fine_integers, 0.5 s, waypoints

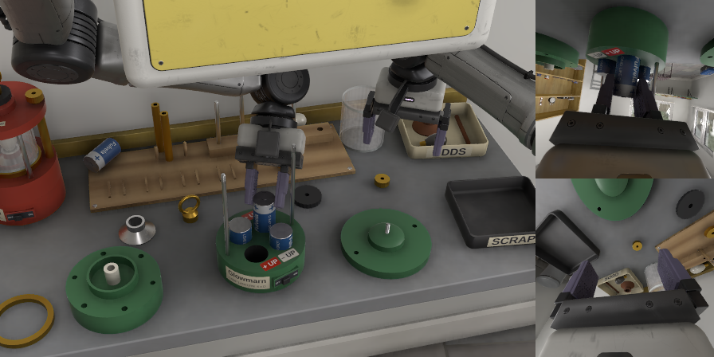R 240 -240 130, 0 0 -100, 48 88 0, 94. L 197 -15 86, -66 26 -71, -37 -93 0, 32. Base. Camera -558 140 786, 74 -16 -65, -21 -98 0
24049,-23956,12976,7777,30435,8,9400,19695,-1496,8606,-27237,5183,11290,3211,0,0,0

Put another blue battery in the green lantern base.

24050,-23959,12979,7778,30435,8,9400,19707,-1490,6174,-27236,5184,11289,2619,-15,31,-10
